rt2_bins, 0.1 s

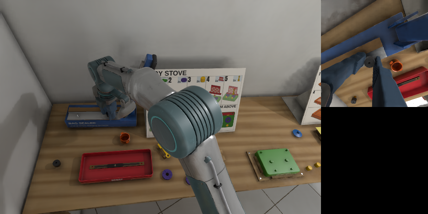R 678 -27 82, 0 0 -100, -98 -22 0, 24. Base. Camera 219 172 752, 43 -46 -78, -65 -76 9

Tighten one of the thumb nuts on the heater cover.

0 128 129 128 128 128 85 209 128 128 128
